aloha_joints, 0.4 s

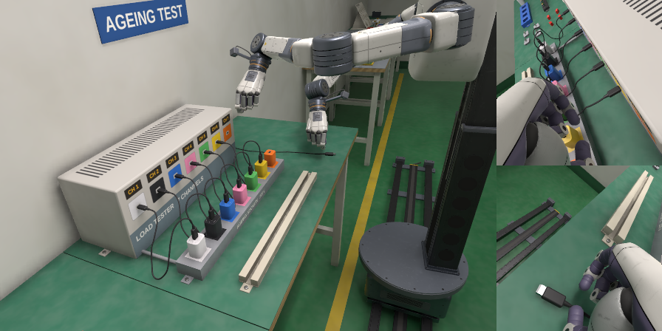R joints 59 9 -91 84 82 -48 -26, 398 144 31, -12 -1 -99, -9 100 0, 10, tips 18 29 107, 18 65 108, 6 43 74, -10 40 66, -21 39 59. L joints 84 36 -88 80 52 -105 127, 646 304 217, 12 -1 -99, -9 -100 0, 10, tips 17 -29 107, 18 -65 108, 6 -44 74, -10 -40 66, -21 -39 60. Torso joints 759. Base. Camera 253 1306 608, 32 -81 -49, -94 -33 -7
[1.459, 0.635, -1.543, 1.401, 0.907, -1.831, 2.222, 0.10, 0.017, -0.029, 0.107, 0.018, -0.065, 0.108, 0.006, -0.044, 0.074, -0.010, -0.040, 0.066, -0.021, -0.039, 0.060, 1.025, 0.161, -1.594, 1.459, 1.423, -0.846, -0.445, 0.10, 0.018, 0.029, 0.107, 0.018, 0.065, 0.108, 0.006, 0.043, 0.074, -0.010, 0.040, 0.066, -0.021, 0.039, 0.059, 0.759, 0.000, 0.000, 0.000]

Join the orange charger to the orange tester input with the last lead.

[1.458, 0.635, -1.543, 1.401, 0.907, -1.831, 2.223, 0.11, 0.018, -0.028, 0.106, 0.018, -0.065, 0.108, 0.006, -0.044, 0.074, -0.010, -0.040, 0.066, -0.021, -0.040, 0.059, 0.984, 0.133, -1.626, 1.367, 1.437, -0.795, -0.520, 0.10, 0.018, 0.029, 0.106, 0.017, 0.065, 0.107, 0.006, 0.043, 0.074, -0.010, 0.040, 0.066, -0.021, 0.039, 0.060, 0.759, 0.000, 0.000, 0.000]
